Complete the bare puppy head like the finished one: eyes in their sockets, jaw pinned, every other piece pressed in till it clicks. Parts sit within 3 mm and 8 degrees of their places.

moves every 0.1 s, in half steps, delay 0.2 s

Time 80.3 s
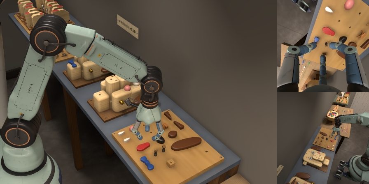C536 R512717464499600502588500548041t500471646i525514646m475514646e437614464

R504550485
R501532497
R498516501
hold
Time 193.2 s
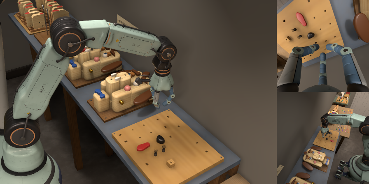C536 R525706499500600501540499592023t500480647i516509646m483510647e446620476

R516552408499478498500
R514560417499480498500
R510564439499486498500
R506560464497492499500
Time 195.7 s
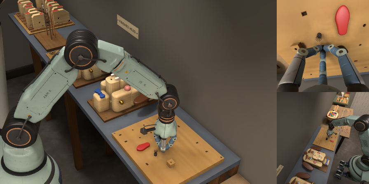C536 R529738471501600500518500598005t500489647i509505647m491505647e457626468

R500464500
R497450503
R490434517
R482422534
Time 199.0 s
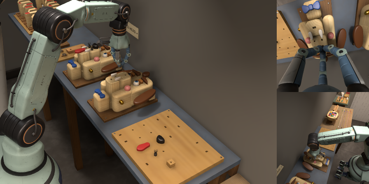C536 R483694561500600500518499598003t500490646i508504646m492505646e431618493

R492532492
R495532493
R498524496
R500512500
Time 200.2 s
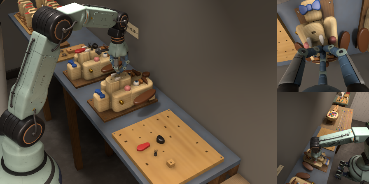C536 R481703560502600501518499598003t500491646i508504646m492505646e431618492

R499502498
R502504499
R502504499
R500504500
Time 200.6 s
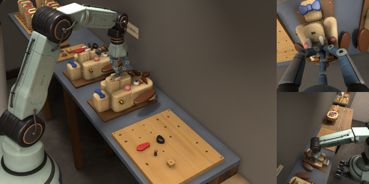C536 R481704560502600501518499598003t500490646i508504646m492504646e431618492

R500504500
hold
hold
R500512500
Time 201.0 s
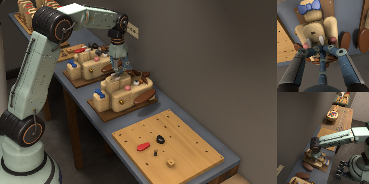C536 R481704560502600501518499598003t500491646i508504646m492504646e431618492

R500520500
R500528500500500500500
R500534500m513493492
R500534500
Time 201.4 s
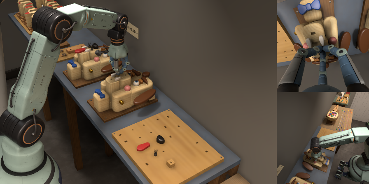C536 R481705560502600502518498598002t500491646i508504646m492504646e431618493

hold
hold
R501512502
R501496502t500506497i491494495m510494495
R500494500t500502499i497498498m504498498
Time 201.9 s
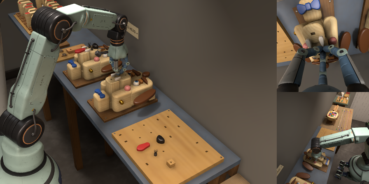C536 R481705560502600502518497598002t500491645i507505645m492505645e431618492

Rt500500499i500501499m499501499
R500496500t500498499i502502499m498502499
Rt500496499i504502499m496502499
Rt500490500i509505500m492505500
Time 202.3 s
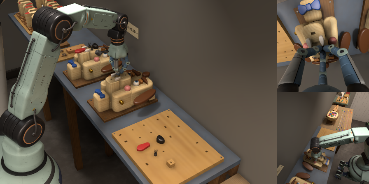C536 R481705560502600501518498598006t500489646i509506646m490506646e431618492

Rt500490501m492504501
Rt500494501i506503501m494503501
Rt500498501i503501501
Rm499501501
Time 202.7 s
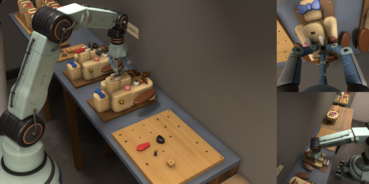C536 R481704560502600501518498598023t500480646i517510645m483510646e431618492

R500498500
R500488500
R502476499
R503460497
R505450487m501499499
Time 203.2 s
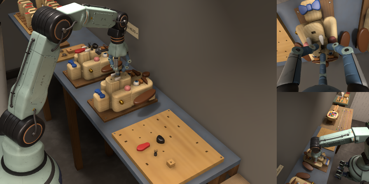C536 R481702560502600501518498598026t500479646i518510646m482511647e431618492

R515450465500498500500t500504499i495498499m505497498
R524456441500494500500t500500501i500501500m501500500
R534468419500492500500t500504499i495498498m505497498
R541480405498490501500t500499501i501501501m498501501
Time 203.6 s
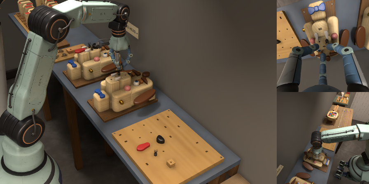C536 R483692554502600502517498599022t500481646i517509646m484509646e429616488

R544494402498488501500
R544504402498486501500
R545512399498486501500t500499500
R544518402497488499500
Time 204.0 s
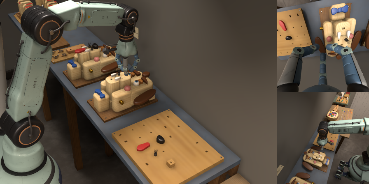C536 R492689533501600502508498600023t500481647i516510646m483510646e427612479

R542524403497488499500
R542530403498486501500
R541534405498486501500
R541540405497488499500
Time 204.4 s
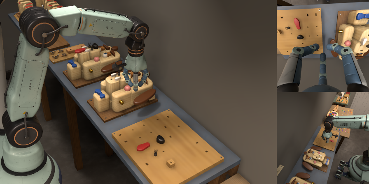C536 R501693512501600501498499600024t500480647i517510647m483510646e426611473

R540544408497488499500
R539546411499488498500
R540552412499488498500
R537558416498486501500
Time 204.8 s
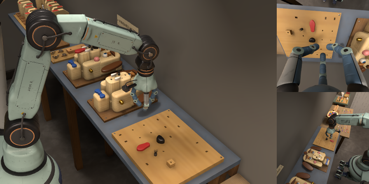C536 R510702491501600501488499599024t500480647i517510647m483510646e430612470

R534566419498486501500
R531570427497488499500
R524572446
R515568465499496498500
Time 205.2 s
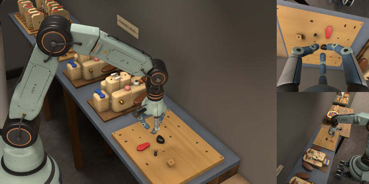C536 R518715472500600501478499598024t500480647i517510647m483510646e439615467

R506552484
R501532497
R500514500
R500504500
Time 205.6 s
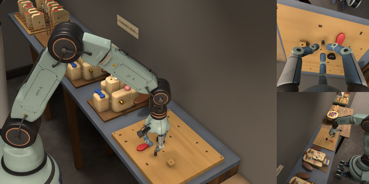C536 R520728465501600501476500597024t500480647i517510647m483510646e447619465

hold
hold
R499512503
R499526503498500501500
R501534502
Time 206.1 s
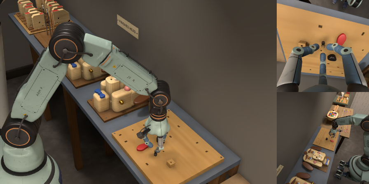C536 R521729465501600500476500597024t500480647i517510647m483510647e448620465

R501534502t500505500i496497500m504498500
R500524500
R500514500t500505500i496497500m504497500
Rt500505500i495497500m504497500
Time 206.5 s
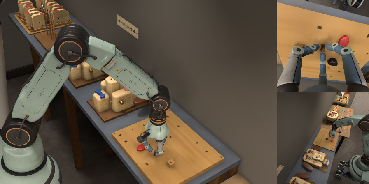C536 R521736466501600499476501597023t500481647i516510647m483510647e451622466

Rt500505500i495497500m504497500
Rt500505500i495497500m505498500
Rt500505500i495497500m505498500
Rt500505500i495497500m505498500
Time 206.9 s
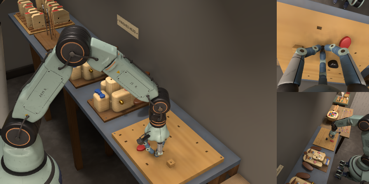C536 R521738466501600499476501597010t500487647i511506647m488507647e452622466

Rt500503498i496498497m504498497
Rt500507495i490495493m509495494
R500492500t500510493i486492489m513492490
R498480501m513492491
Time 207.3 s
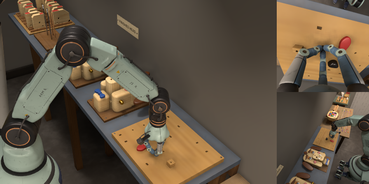C536 R521738466501600499476501597005t500490648i509505648m490506648e452622466

R499462503t500510495i487492492
R499444507m513493493
R492426521
R482416539501500502500m512493493
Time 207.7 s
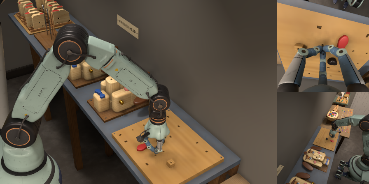C536 R520733466501600499476501597003t500491646i508504646m491505646e450621466

R476418559
R472426571
R467434580
R465440585
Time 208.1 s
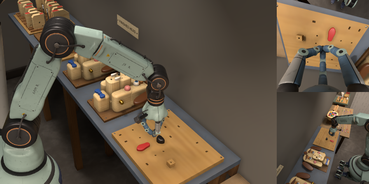C536 R517716474501600500476500597003t500491646i508504646m491505646e440615468

R466446587
R465450590
R463452590
R461454591
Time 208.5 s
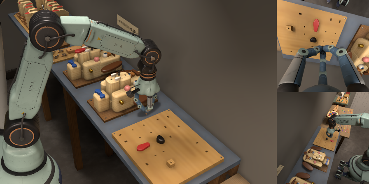C536 R510702493500600500476501597003t500491646i508504646m491505646e431612471

R460458594
R462462593
R461466596
R460470598
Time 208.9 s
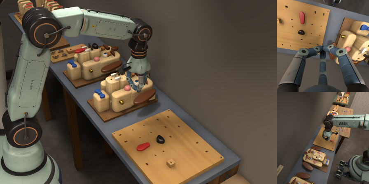C536 R502692513500600500476501597003t500491646i508504646m491505646e427611474

R460478598
R460486598
R462500593
R467516584
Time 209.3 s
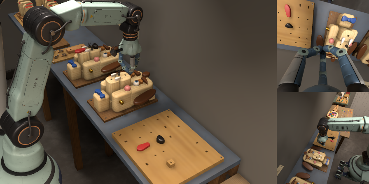C536 R493685535500600500476500597003t500491646i508504646m491505646e428613480

R475532561
R485542535
R493538514
R497528503
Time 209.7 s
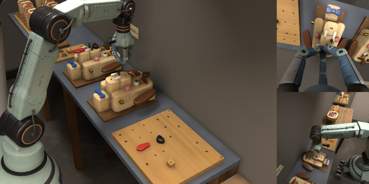C536 R486688553500600499476500597003t500491646i508504646m491505646e431616488

R500516500
hold
hold
hold
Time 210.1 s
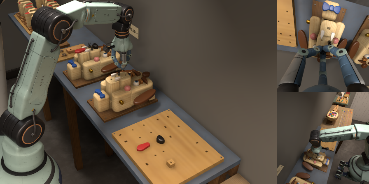C536 R485694555500600500476500597003t500491646i508504646m491505646e431617490

R499514494501498497500
R497528488
R498532490501500497500
R499532494
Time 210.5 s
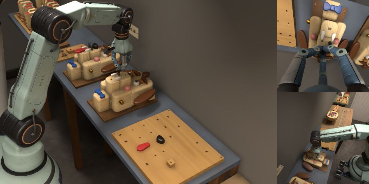C536 R485697554501600501475500597003t500491646i508504646m491505646e431617489

R499522498
R500512500
R502504499
R501502497
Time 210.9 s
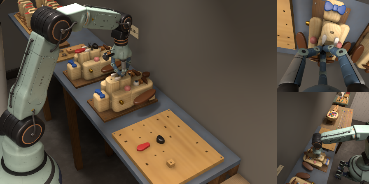C536 R485702553501600501475500597003t500491646i508504646m491505646e431616489

R500502500
R501504502
R499504503
hold
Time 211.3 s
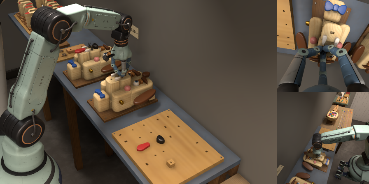C536 R485703553501600501475499597003t500491646i508504646m491505646e431617489

R499502498
R499502498
R499502498
R502504499
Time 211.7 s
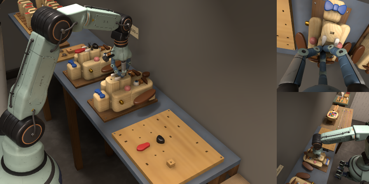C536 R485704553501600501475500597003t500491646i508504646m491505646e431617489

R503506501
R500506500
hold
R500502500
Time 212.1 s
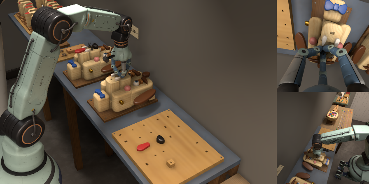C536 R485704553501600501475500597003t500491646i508504646m491505646e431617489

hold
hold
R500510500
R500520500
R500528500
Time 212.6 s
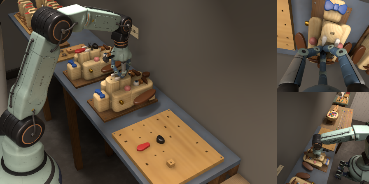C536 R485704553501600501475500597003t500491646i508504646m491505646e431617489

R500534500
R502534499
hold
Rt500507497i490494495m510494495
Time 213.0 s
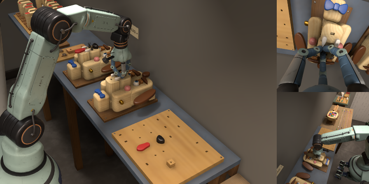C536 R485705553502600502475499597002t500492645i507504645m491505645e431617489

Rt500503499i494496498m506496498
R501530502
R501514502
R501496502t500503499i495497498m505497498
R501494502t500501499i498499499m502499499
Rt500500499i500501499m500501499
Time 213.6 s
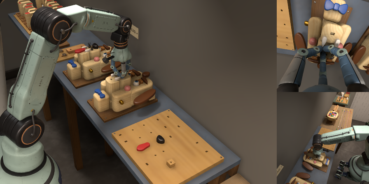C536 R485705553502600501475499597003t500491646i508505646m491505646e431617489

Rt500498499i502502499m498502499
Rt500496499i504503499m496503499
Rt500490500i509505500m491505500
Rm493504501
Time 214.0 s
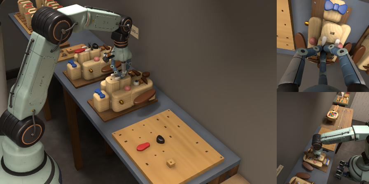C536 R485704553501600501475500597007t500489646i509506646m490506646e431617490

hold
Rt500498501
hold
R500498500
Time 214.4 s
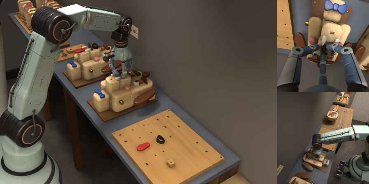C536 R485704553502600501475500597025t500480646i517510646m483510646e431617489

R500488500
R501478497
R503464497
R506454493t500494500i505503500m494503500
R516456476500502500500t500491500i508504500m492504500
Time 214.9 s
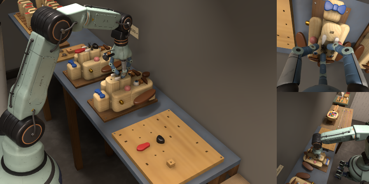C536 R485702553501600501475500597026t500479647i518511646m482511646e431616489

R530462454
R543472435500504500500t500495500
R552484420500508500500
R556498414498508501500
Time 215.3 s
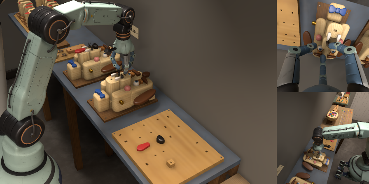C536 R489692548502600501476499597040t500472647i524514646m476514646e430615485

R558510413498506501500
R557520416498506501500
R555526417499508498500
R555534417499508498500
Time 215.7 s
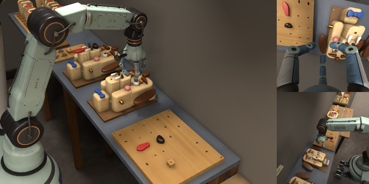C536 R500691529501600501481499598044t500470647i526515646m474515646e431614479

R554540419498506501500
R551546423498506501500
R548552426499508498500
R547558427499508498500
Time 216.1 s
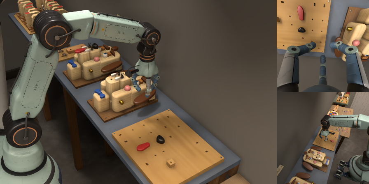C536 R512698510501600501486499599044t500470647i526515646m474515646e436615476

R543564433497506499500
R540574441498506501500
R535580450500508500500
R524578465
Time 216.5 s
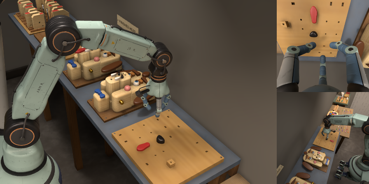C536 R522711495501600500491500600044t500470647i526515646m474515646e444618474

R512568482499502498500
R503548492
R500530500
hold
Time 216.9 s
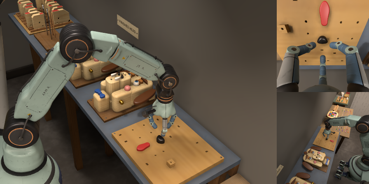C536 R528728486500600501495499600044t500470647i526515646m474515646e453624473

R498504501
hold
hold
R500510500
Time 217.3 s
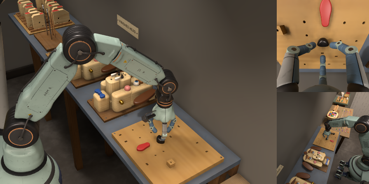C536 R528732486501600500495500600044t500470647i526515646m474515646e455625473

R499522498500502500500
R499530498
R500530500t500505500i496498500m504498500
R498524501
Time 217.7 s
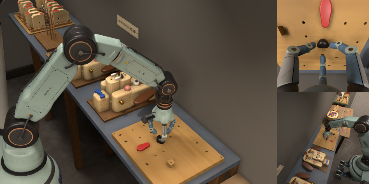C536 R528734486501600500496500600044t500470647i526515646m474515646e455626473

R498514501t500505500
R500506500t500505500i496498500m504498500
Rt500500499i501500500m504498500
hold
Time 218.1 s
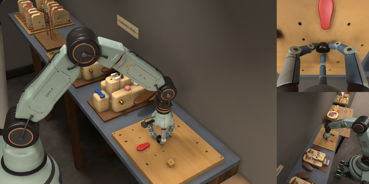C536 R528739486501600500496500600036t500474647i523513646m478513646e457627474

Rt500500499m504498500
Rt500500501m504498500
Rt500499500m504498500
Rt500499500m504498500
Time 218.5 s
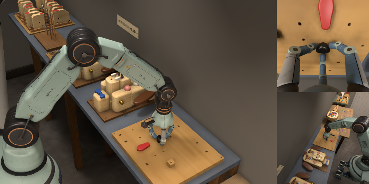C536 R528739486501600500496500600034t500474646i524513646m481511646e458627474

R500502500m504497500
Ri500501500m504497500
R500502500m504497500
Rm502499500
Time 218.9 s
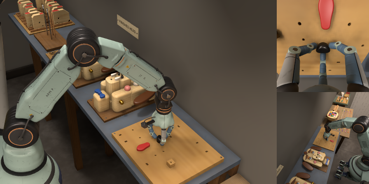C536 R528739486501600500496500600032t500473646i524513646m486509646e458628474

Rt500506498i493496497m506496496
Rt500512496i486492494m513492492
Rt500516494i481489491m518490488
Rt500511496i486492495m513492492
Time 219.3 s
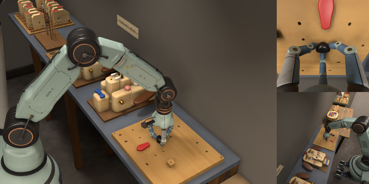C536 R528739486501600500496500600030t500473646i524514646m488507647e458628474

R500492500t500509496i489493495m512493493
R500480500
R499462503
R496442506
